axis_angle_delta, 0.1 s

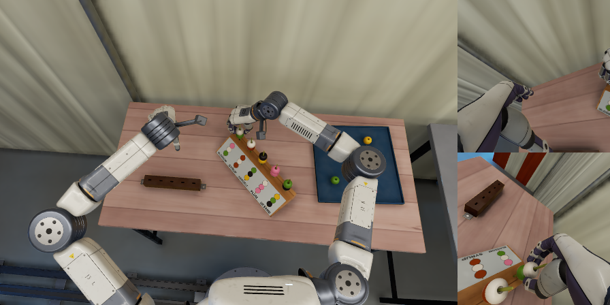R 651 -135 132, 2 0 -100, 49 87 1, 25, tips 14 25 124, 24 64 125, 6 65 126, -10 42 58, -22 41 53. L 615 91 306, 0 0 -100, -100 0 0, 96, tips 15 12 123, 21 -106 124, 4 -106 125, -13 -107 122, -28 -104 102. Base. Camera 128 25 1151, 40 -9 -91, -25 -97 -2

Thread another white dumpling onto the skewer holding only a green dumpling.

right position: 0.0 0.0 0.0; rotation: -0.84 0.36 0.41 0.1; gripper: 1.0; thumb: 0.1 0.8 -0.1; index: 0.0 -0.2 -0.1; middle: 0.0 -0.5 -0.2; ring: 0.0 0.0 0.1; little: 0.0 0.0 0.0
left position: 0.0 0.0 0.0
base: 0.0 0.0 0.0
